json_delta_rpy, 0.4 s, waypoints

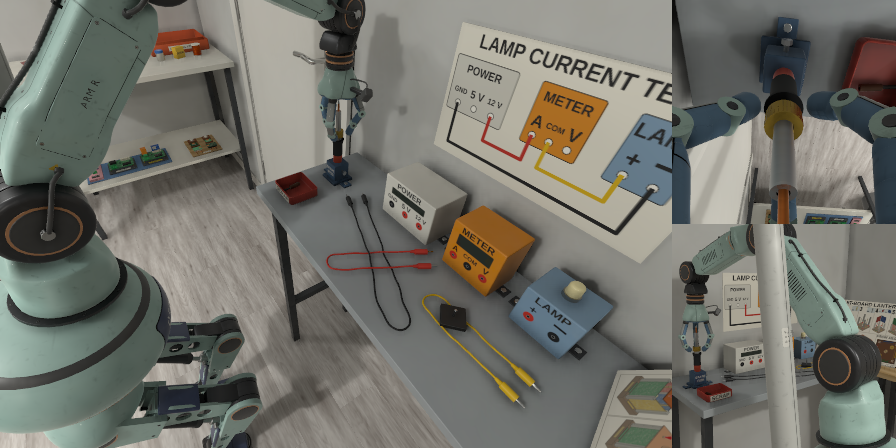R 523 158 940, 0 0 -100, -96 28 0, 38, tips 0 -27 146, 23 13 146, -24 13 146. Base. Camera 189 -511 1317, 33 66 -68, 90 -44 1

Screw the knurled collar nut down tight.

{"arm": {"position": {"x": 0.7, "y": 0.2, "z": -0.2}, "rotation": {"roll": 0.0, "pitch": 0.0, "yaw": -0.1}, "grip": 0.21, "thumb": {"thumb_x": 0.0, "thumb_y": 3.0, "thumb_z": 0.0}, "index": {"index_x": -4.0, "index_y": -2.0, "index_z": 0.0}, "middle": {"middle_x": 4.0, "middle_y": -2.0, "middle_z": 0.0}}, "base": {"forward": -0.3, "left": 0.3, "turn_left": 0.0}}
